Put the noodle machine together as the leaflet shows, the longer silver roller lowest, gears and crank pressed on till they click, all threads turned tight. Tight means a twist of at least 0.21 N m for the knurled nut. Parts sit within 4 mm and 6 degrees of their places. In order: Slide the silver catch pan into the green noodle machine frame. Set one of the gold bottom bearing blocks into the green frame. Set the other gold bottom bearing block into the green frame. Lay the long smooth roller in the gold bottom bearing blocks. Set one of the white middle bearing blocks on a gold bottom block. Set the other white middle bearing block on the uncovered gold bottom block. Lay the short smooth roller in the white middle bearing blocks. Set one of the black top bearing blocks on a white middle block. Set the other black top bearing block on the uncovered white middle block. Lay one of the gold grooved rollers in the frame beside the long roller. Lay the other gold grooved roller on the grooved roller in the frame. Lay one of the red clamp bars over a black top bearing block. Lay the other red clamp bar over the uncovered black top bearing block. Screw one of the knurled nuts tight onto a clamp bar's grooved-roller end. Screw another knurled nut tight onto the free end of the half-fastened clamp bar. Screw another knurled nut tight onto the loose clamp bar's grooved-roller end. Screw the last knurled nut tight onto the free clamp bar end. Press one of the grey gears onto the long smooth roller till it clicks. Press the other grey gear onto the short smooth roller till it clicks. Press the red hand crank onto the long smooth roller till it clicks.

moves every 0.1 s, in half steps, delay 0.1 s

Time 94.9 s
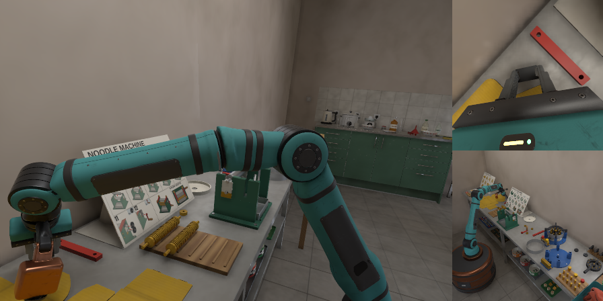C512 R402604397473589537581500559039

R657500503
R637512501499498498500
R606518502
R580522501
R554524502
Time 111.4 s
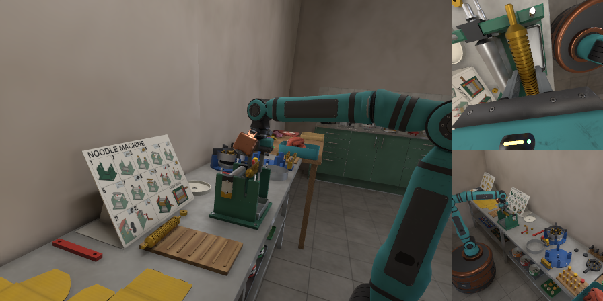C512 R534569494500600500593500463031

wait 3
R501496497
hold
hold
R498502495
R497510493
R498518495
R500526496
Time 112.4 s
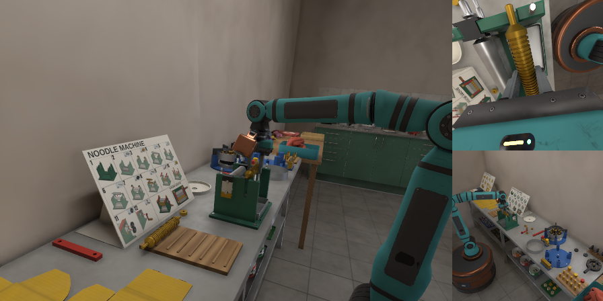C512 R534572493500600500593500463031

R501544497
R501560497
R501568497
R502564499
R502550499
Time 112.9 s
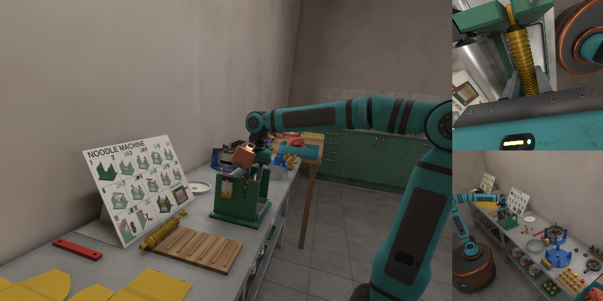C512 R534584493500600500593500463032

R502534499
R501516497
hold
hold
hold
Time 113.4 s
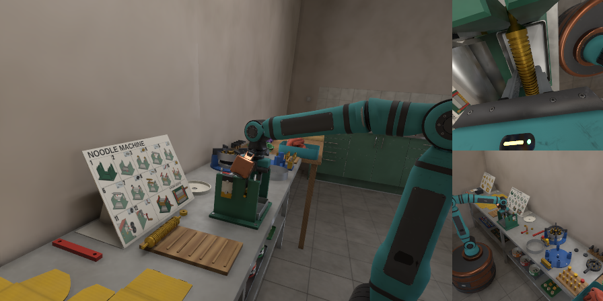C512 R534589493500600501593500463031

R502500499498500501510
hold
hold
hold
hold
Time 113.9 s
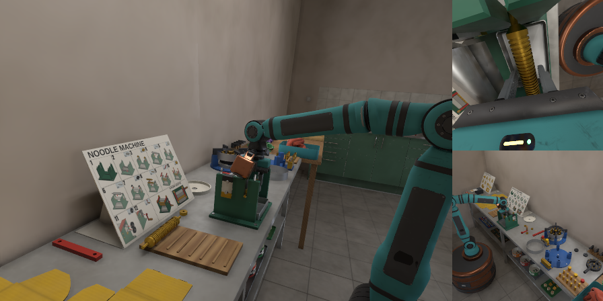C512 R534589493500600500593500463041

hold
hold
R501476497
R501450497
R501408497
R499376498
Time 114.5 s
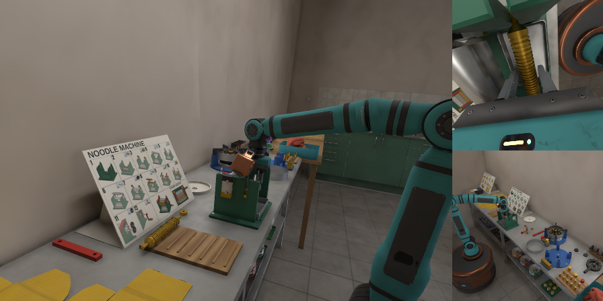C512 R534584493500600500593500463041

R489362490
R471368476500500500511
R444396453
R417426432
R393464415500498500500
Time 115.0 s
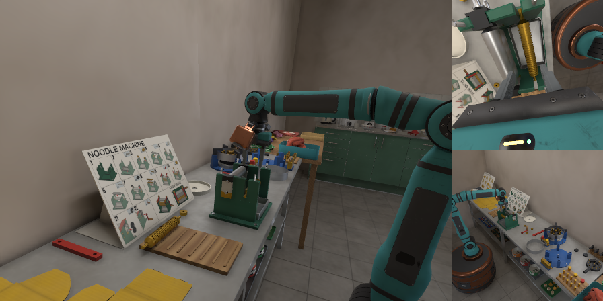C512 R528560488500600500593500463052

R378494402
R371520396
R369538395498498501500
R371550396
R372556398
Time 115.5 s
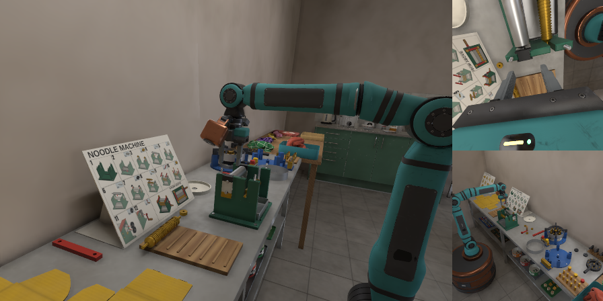C512 R503560469500600500593500464052

R374562397498498501500
R375568399
R377574400499496503500
R382580404
R391586411
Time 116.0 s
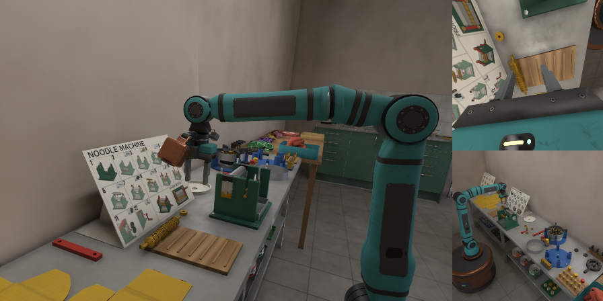C512 R477574448500600500594500466052

R405590422
R430582442
R455568463
R478548481
R492530493
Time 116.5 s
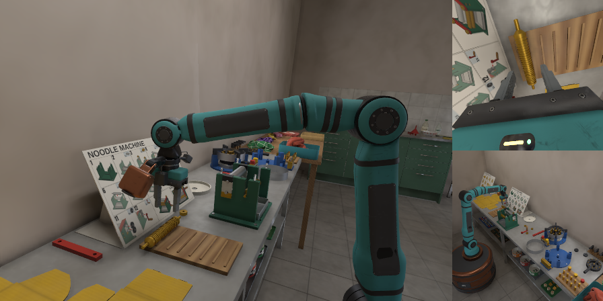C512 R461590435500600500594500466052

R498514496500500500500
hold
hold
hold
R501498502
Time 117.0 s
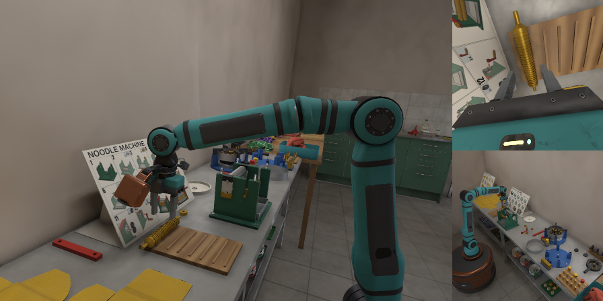C512 R460593434500600500594500466052

hold
hold
R503498501
R503498503
hold
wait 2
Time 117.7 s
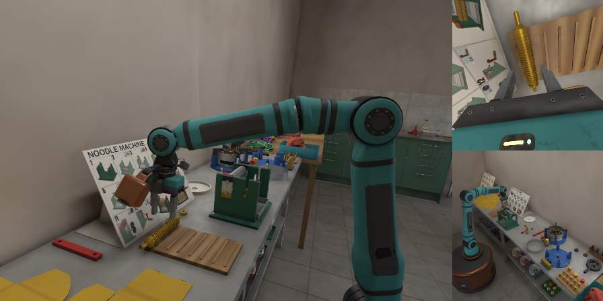C512 R460593435500600500594500466052

R503516501
R505536502
R505558502
R504566500
R503560501
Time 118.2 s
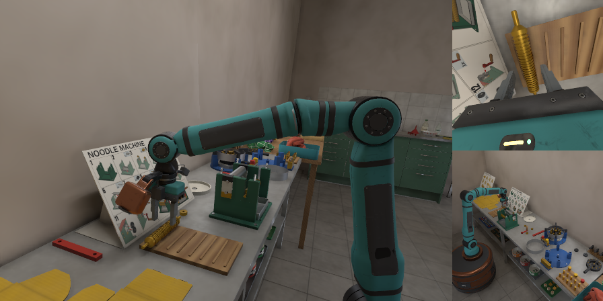C512 R461601435500600500594500466052

R502548499
R502528499
hold
R503502501
R501498502500500500460
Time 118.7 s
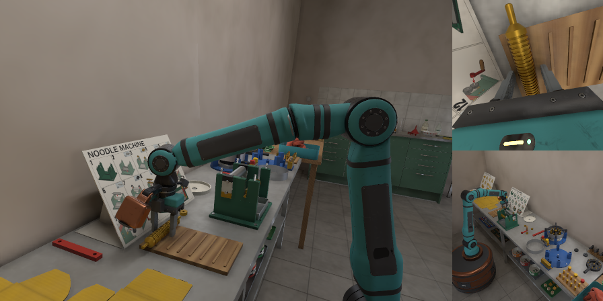C512 R461608435500600500594500466052

R501498502500500500460
R500498500500500500460
R502496499500500500468
hold
hold
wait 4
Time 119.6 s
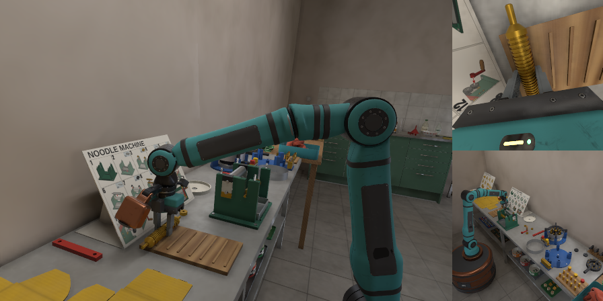C512 R461608435500600500594500466031

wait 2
R504472498
R504444500
R514398502
R526360508
R549340515
R573338524
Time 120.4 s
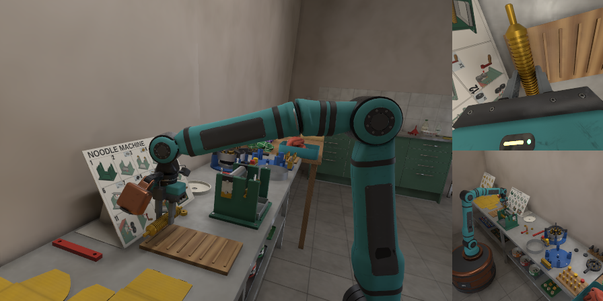C512 R463592435500600500594500466031

R599354534
R619370545500502500500
R636394557
R644414571
R649438582500502500500
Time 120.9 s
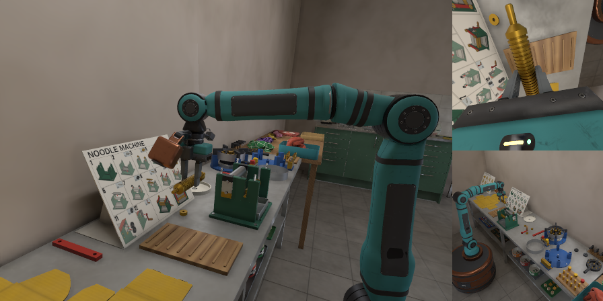C512 R485565444500600500594500466031

R650454592
R649472601
R645484610502504499500
R638496620
R627504629
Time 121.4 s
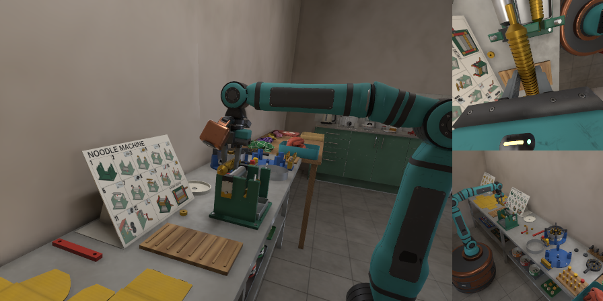C512 R514558464499600499593501464031

R610518635
R589534633501502497500
R560546609
R537550576
R518540540
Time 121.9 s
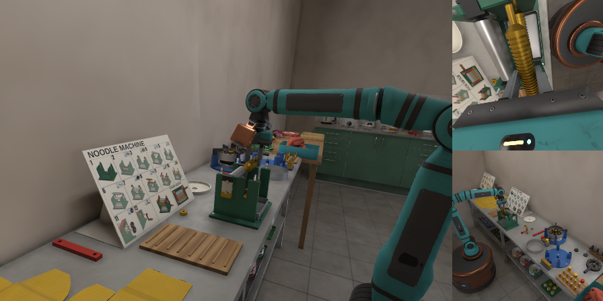C512 R533564489500600499593500463031

R508526518
R502514505
hold
R502500499
R502496499
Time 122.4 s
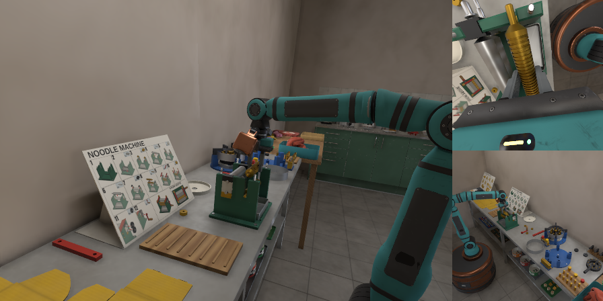C512 R534569493500600500593500463031

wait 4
R501496497
hold
hold
R499504498
R499512498
R499520498
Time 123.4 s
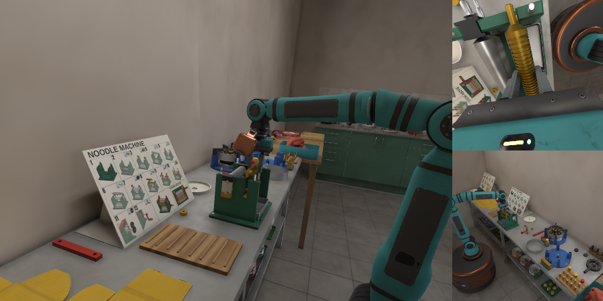C512 R534570493500600500593500463031

R502524499
R502534499
R502542499
R502540499
R501530497
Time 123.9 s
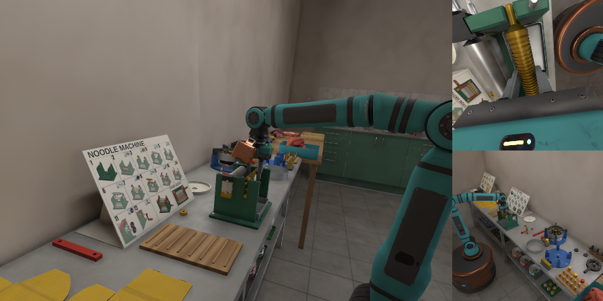C512 R534578493500600500593500463031

R501516497
hold
hold
R502500499500500500510
hold
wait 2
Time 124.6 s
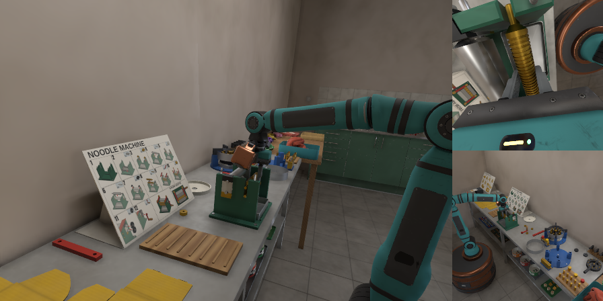C512 R534581493500600500593500463031

hold
hold
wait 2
R502474499
R502448499
R501418508501508502500
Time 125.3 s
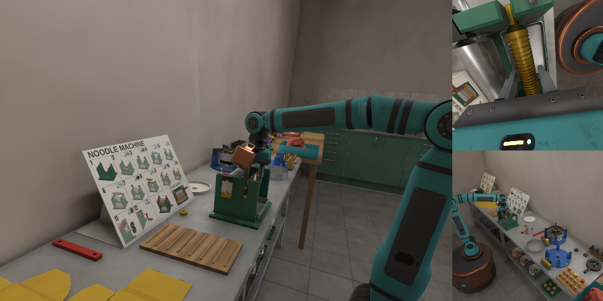C512 R534579493500600500593500463041

R500404524500520500500
R496414563500550500500
R492436603500580500503
R489466635500610500500
R489492650500628500500
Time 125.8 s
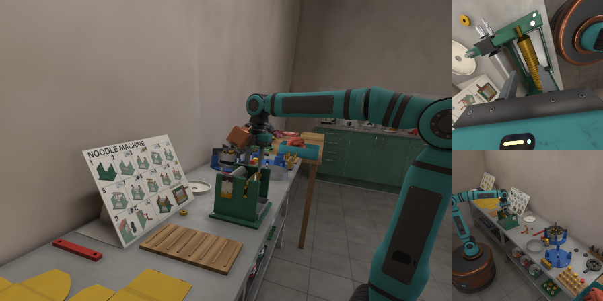C512 R533563504500600500578500437044

R489510654500640500500
R490524656502644499500
R490534661502640499500
R488542666502628499500
R486548673502596499500
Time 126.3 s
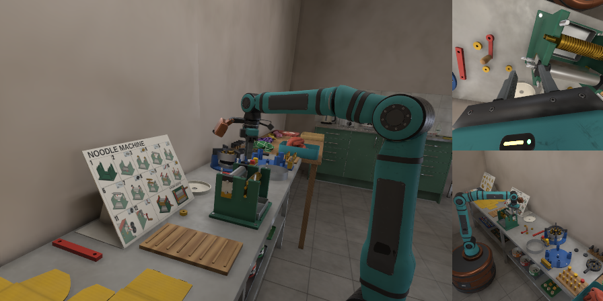C512 R530566536500600499491499400044

R487552675502560499500
R487556675
R486560673
R486566673
R487572670
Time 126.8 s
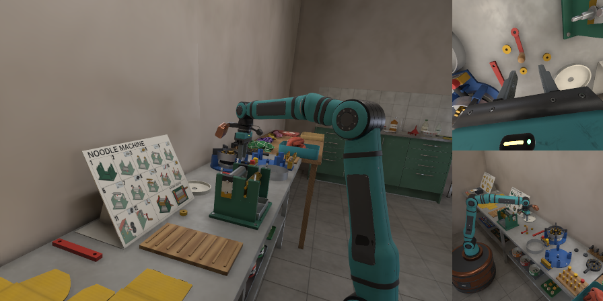C512 R526577572500600499457499410044

R488580662
R489584645
R491580612
R495570575
R498548538
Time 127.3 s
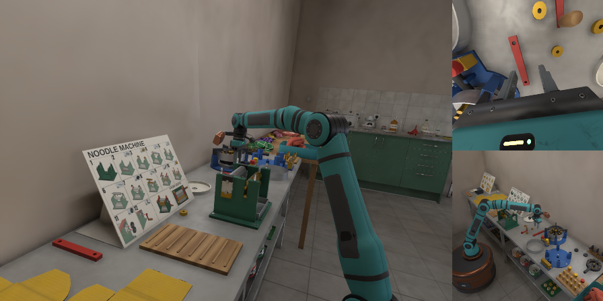C512 R523594602500600499457499410044

R500530515
R500514504
hold
hold
R501498497
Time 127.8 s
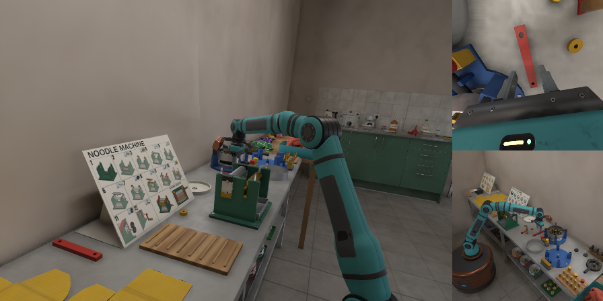C512 R523600605500600500457500410044

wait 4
R501496497
hold
hold
R502512495
R501528493
R501544493
R500552496
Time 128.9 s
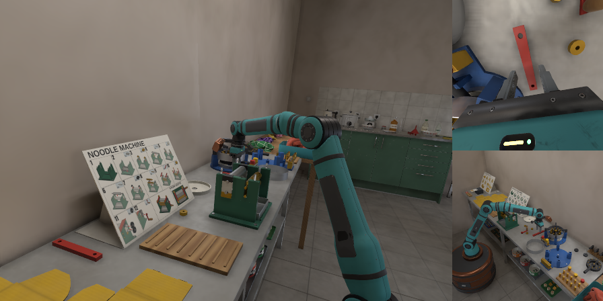C512 R523604605500600500457500410044

R501548497
R502538499
R501522497
hold
R501500497
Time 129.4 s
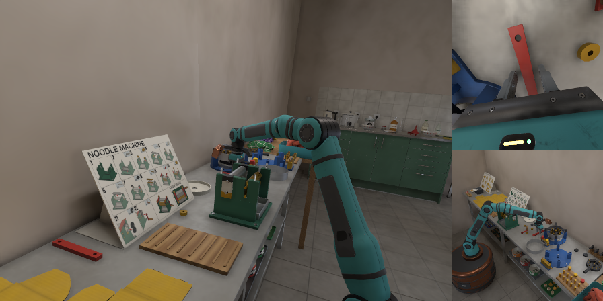C512 R523612605500600499457500410044

R501496497500502500460
R502496499500502500460
R502496499500500500460
hold
hold
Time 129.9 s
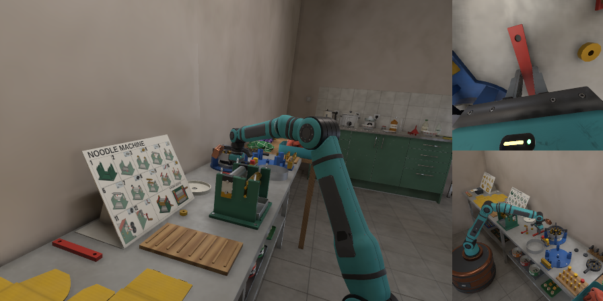C512 R523612605500600499457499410021

hold
R501476493
R503452483
R506418455
R509394423
R513386393500498500500
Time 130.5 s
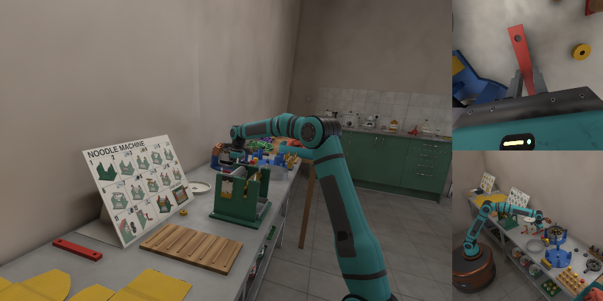C512 R523604601500600499457499410021

R515386374500496500500
R517394363
R516398356500496500500
R518402351
R519406349498496501500
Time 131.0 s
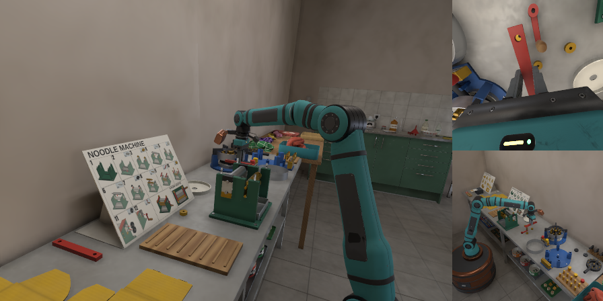C512 R526582575500600500459500409021

R518410347498496501500
R518414347498496501500
R519418344498496501500
R518424342
R519438344500496500500
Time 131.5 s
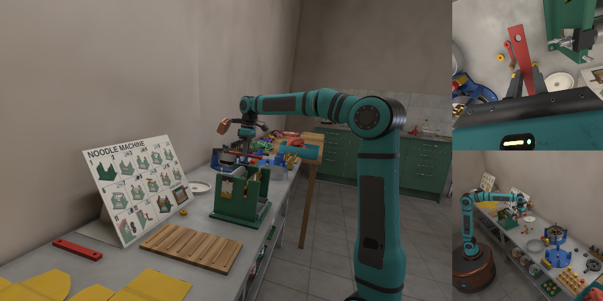C512 R530565544500600500462500408021

R519454353
R515482383
R509506419
R504518456
R502518479
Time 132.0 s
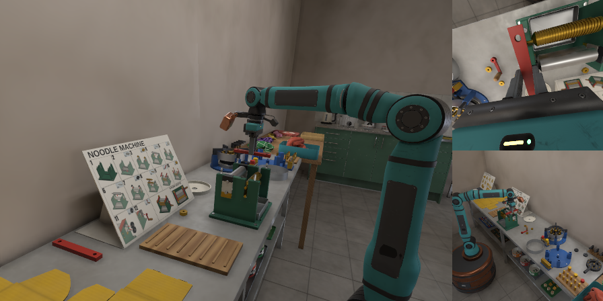C512 R533559519500600500463500407021

R503510492
R503504497498500501500
hold
hold
hold
